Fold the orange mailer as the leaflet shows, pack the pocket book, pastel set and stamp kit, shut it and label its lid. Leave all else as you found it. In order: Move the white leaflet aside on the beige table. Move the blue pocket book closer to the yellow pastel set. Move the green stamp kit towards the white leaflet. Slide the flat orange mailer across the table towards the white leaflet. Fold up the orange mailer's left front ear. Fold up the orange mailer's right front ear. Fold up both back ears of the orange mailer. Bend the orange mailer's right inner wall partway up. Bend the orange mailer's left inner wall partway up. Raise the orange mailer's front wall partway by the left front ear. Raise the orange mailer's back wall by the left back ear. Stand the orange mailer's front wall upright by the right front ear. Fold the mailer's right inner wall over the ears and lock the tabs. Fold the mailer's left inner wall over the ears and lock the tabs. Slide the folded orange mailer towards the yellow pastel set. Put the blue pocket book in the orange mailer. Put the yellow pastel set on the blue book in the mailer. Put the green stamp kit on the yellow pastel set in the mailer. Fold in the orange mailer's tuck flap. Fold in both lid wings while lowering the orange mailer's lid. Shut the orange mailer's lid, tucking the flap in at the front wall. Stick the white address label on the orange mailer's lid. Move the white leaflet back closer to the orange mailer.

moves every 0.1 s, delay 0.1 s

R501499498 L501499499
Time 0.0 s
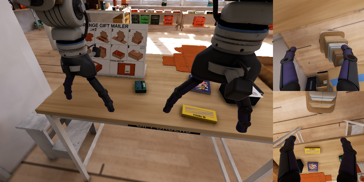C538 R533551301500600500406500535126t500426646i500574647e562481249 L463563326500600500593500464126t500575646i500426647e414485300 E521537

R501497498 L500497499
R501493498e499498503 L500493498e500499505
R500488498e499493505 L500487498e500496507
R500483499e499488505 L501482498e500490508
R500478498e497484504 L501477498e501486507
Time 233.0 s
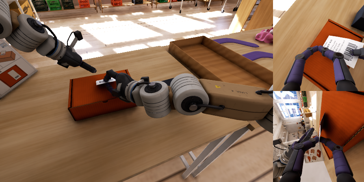C544 R472575346435532569513594469000t500495646i500508646e576550293 L453575364538579548579500438000t500505645i500495646e387508294 E509544

R496497518503500501500 L496495501t500491496i500514493
Lt500499499i500504498
Lt500500499i500502499
R501499498
hold
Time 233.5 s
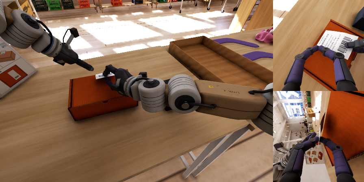C544 R470574352434528570512596473000t500495646i500508646e574551293 L451573365538579548579500438000t500507645i500494646e385508293 E509544

L501499499
hold
L501500499
hold
hold
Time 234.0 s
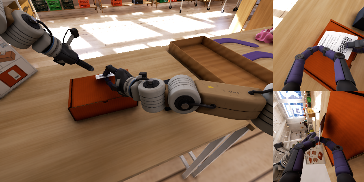C544 R470574352434528570512596473000t500495646i500508646e574551293 L451574365538579548579500438000t500508645i500494646e386508293 E509544

hold
R500503502497500499500 L506501500500506500500
R499508505493500498500 L511504501500512500500
R499510504490500497500 L514506502500513500500
R501508500489500497500 L515507502500511500500
R501505496488500496500 L515508501501508500500
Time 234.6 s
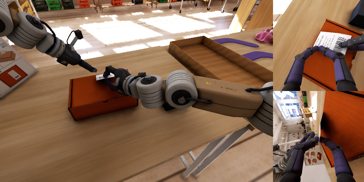C544 R470577354435535568514593465000t500495646i500508646e572550293 L455576366544579543570500429000t500508645i500494646e387509295 E509544

R502504496488500496500 L513510500501506500500
R502503496488500496500 L511511500500505500500
R501502496488500497500 L509512500500504500500
R501501497491500497500 L506512499
L503512499
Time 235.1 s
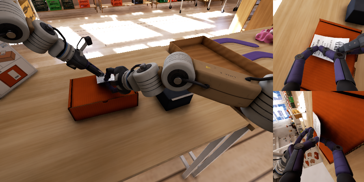C544 R470580353438552559519583447000t500495646i500508646e567546294 L461582366548579538562500421000t500508645i500494646e391512299 E509544

L501513499
L501512499
L500510498t500495498i500506497
hold
Lt500494499i500507498
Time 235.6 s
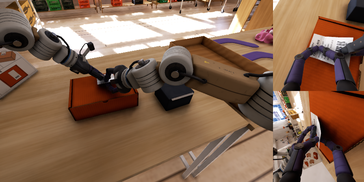C544 R470581353439555557521580444000t500495646i500508647e566545295 L462586367549578539561500421000t500508645i500494645e391515301 E509544

hold
Rt500505498i500492497 Lt500494499
Rt500502499i500497499 Li500508498
Rt500499500i500501500 Lt500495498
Rt500497500i500503500 Lt500494498
Rt500495500i500505500
